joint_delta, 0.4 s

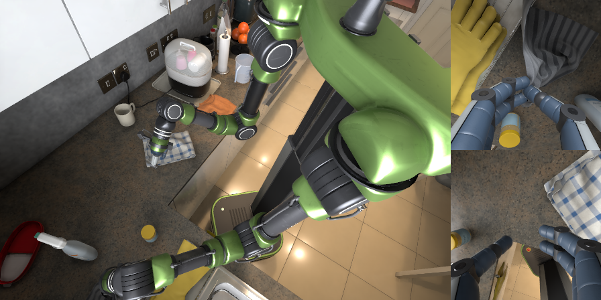R joints -5 -1 128 33 -92 128, 481 -125 1103, 20 1 -98, -41 -91 -9, 35, tips 0 -26 145, 12 25 147, -12 25 147. L joints 9 13 100 16 -72 157, 613 279 1043, 7 1 -100, 97 -23 7, 0, tips 0 5 145, 12 -4 147, -12 -4 146. Torso joints 774. Base. Camera 381 358 1903, -18 -51 -84, -97 21 9

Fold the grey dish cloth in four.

R500500500500500500499i500500500m500500500 L496510555512442492500t500472482i500524487m500521487 B500500500
